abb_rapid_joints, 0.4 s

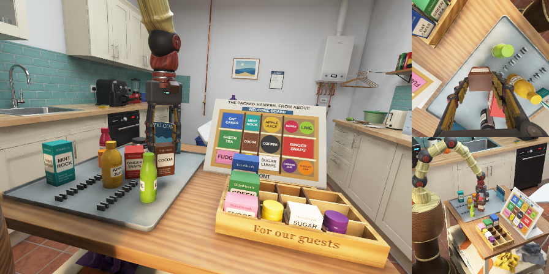R joints 13 20 34 96 0 30 -56, 553 -115 130, 1 0 -100, -70 72 -1, 56. Torso joints 361. Base. Camera 39 -360 288, 95 22 -22, 24 -97 7
MoveAbsJ [12.5,19.5,33.7,95.8,-0.1,30.2,-56.5], vmax, fine, tool0;
g_MoveTo 56.3;
Set_torso [361.4];
Set_base [0.0,0.0,0.0];

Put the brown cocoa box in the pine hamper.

MoveAbsJ [19.4,15.3,30.6,96.5,0.3,37.1,-73.0], vmax, fine, tool0;
g_MoveTo 50.6;
Set_base [0.1,-0.1,0.0];
